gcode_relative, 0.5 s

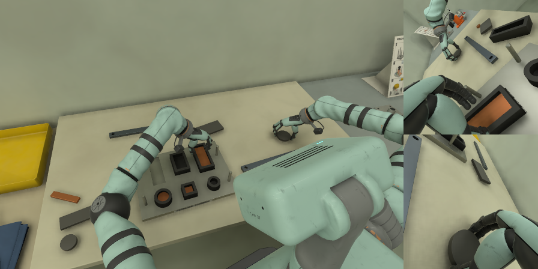R 510 -431 873, -1 0 -100, 77 64 -1, 50, tips 13 9 105, 18 71 105, 3 72 105. L 550 -54 936, 1 0 -100, 5 100 0, 38, tips 11 -15 104, 18 -65 105, 4 -65 106. Base. Camera 76 205 1583, 60 -34 -72, -46 -89 3

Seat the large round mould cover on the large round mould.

T1 G91 G1 X-0.1 Y4.4 Z18.7 A0.0 B0.0 C0.0 S34.4
T1 M100 (thumb) 0.3 2.4 -0.3
T1 M100 (index) -0.3 -2.8 -0.5
T1 M100 (middle) 1.0 -3.5 -0.5
T2 G91 G1 X-45.3 Y123.1 Z13.9 A0.1 B0.4 C22.8 S47.6
T2 M100 (thumb) 0.5 2.1 0.0
T2 M100 (index) 0.0 -1.7 0.0
T2 M100 (middle) 0.0 -1.8 0.0
